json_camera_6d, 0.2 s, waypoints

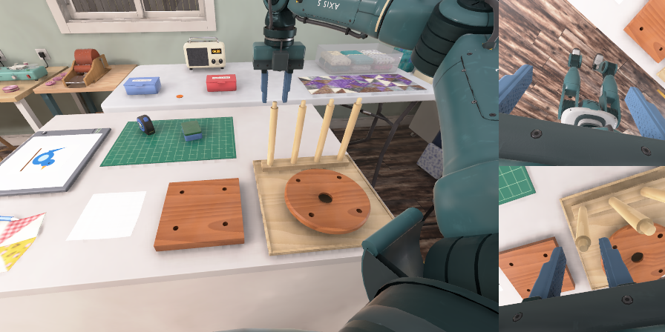R 64 -175 566, 0 76 65, 100 -3 3, 40. L -314 -47 151, 0 76 65, 85 -34 40, 110. Base. Head -31 40. Camera 476, 0 -76 -64
{"right": {"position": [0.064, -0.175, 0.566], "rotation": [-0.042, -0.649, 0.759, 0.999, -0.026, 0.033], "gripper": 0.040}, "left": {"position": [-0.314, -0.047, 0.151], "rotation": [-0.523, -0.550, 0.652, 0.853, -0.338, 0.399], "gripper": 0.110}, "base": [0.000, 0.000, 0.000], "head": [-0.549, 0.700]}

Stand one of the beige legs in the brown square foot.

{"right": {"position": [0.065, -0.144, 0.591], "rotation": [-0.044, -0.649, 0.759, 0.999, -0.026, 0.035], "gripper": 0.040}, "left": {"position": [-0.314, -0.047, 0.151], "rotation": [-0.523, -0.550, 0.652, 0.853, -0.338, 0.399], "gripper": 0.110}, "base": [0.000, 0.000, 0.000], "head": [-0.549, 0.700]}
